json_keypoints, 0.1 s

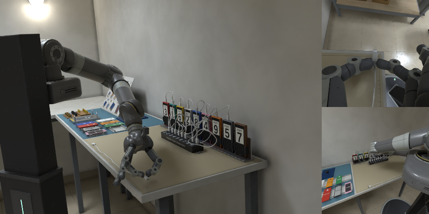R 22 -448 50, -51 -45 -73, -76 63 14, 4, tips 0 -16 158, 30 96 175, 0 12 160, -30 101 174. Base. Camera -991 -1081 537, 86 47 -19, 46 -88 -7
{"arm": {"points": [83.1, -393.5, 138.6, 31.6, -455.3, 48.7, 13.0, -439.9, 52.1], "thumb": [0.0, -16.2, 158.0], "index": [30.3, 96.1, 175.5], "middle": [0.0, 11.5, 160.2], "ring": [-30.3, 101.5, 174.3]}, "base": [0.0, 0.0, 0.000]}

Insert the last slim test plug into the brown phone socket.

{"arm": {"points": [93.3, -400.2, 169.1, 40.9, -460.3, 78.9, 25.6, -447.7, 81.6], "thumb": [0.0, -11.0, 155.0], "index": [30.3, 95.5, 175.7], "middle": [0.0, 2.6, 155.2], "ring": [-30.3, 107.4, 169.9]}}
